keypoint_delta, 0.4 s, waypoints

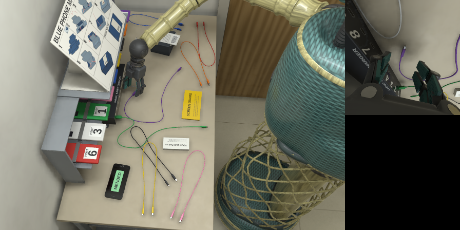R -193 1332 975, -19 95 -24, 79 0 -62, 66. Base. Camera 1396, 0 85 52, 100 0 0

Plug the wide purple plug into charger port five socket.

R497512501529498475466499524 B500500500
